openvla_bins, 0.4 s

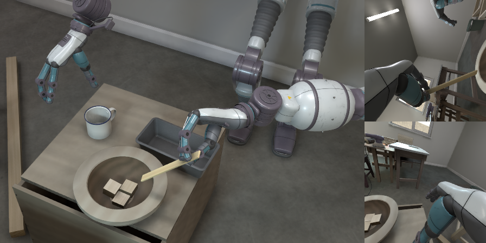R -322 -91 1303, 6 88 48, -81 33 -49, 119, tips 21 -14 152, 30 130 153, 6 130 154. L 17 84 1090, -45 84 -32, 75 54 37, 0, tips 22 -48 153, 30 -67 154, 5 -67 154. Camera 1483, 5 -70 -71

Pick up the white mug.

107 120 163 112 154 158 255 128 128 128 128 128 128 128 128 128 128 128 128 128 128 128 0 128 128 128 128 128 128 128 128 128
